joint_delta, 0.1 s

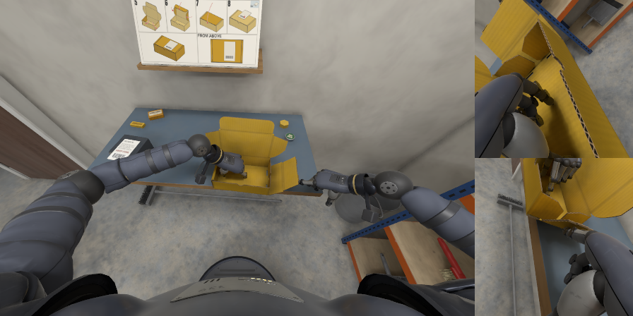R joints -19 70 -1 124 86 -44 -35, 382 -273 894, 8 11 -99, 56 82 14, 86, tips 16 -13 123, 25 133 108, 6 43 74, -10 40 66, -22 39 60. L joints 56 33 -75 100 76 -54 -40, 474 12 867, 17 -2 -98, 9 100 -1, 49, tips 13 -3 124, 15 -91 126, 6 -44 73, -10 -40 65, -22 -39 59. Torso joints 728. Base. Head 0 52. Camera 123 -1 1433, 62 0 -79, 0 -100 0

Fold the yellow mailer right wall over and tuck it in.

R564483462492524477480476t499515502i491470515m500501501r500500501l500500500 L492499497486507505484503t502503500i500498500m500500500r500500500l500500499 E500500
